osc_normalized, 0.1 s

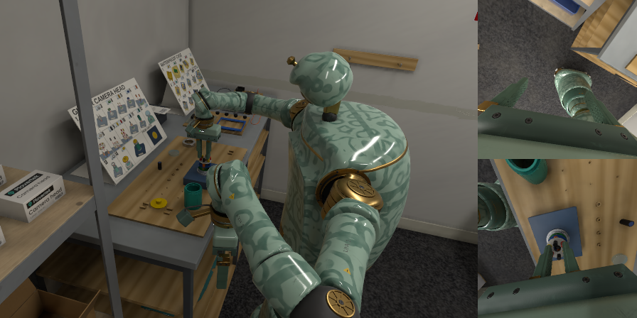R 420 -273 977, -3 0 -100, 97 -26 -2, 21. L 341 271 1021, 0 0 -100, -1 -100 0, 110. Base. Camera 359 801 1586, -5 -87 -50, -100 2 8

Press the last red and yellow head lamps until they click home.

[-0.002, 0.001, 0.000, -0.015, -0.051, 0.000, 0.63, 0.000, 0.000, 0.000, 0.000, 0.000, 0.000, -1.00, 0.000, 0.000, 0.000]
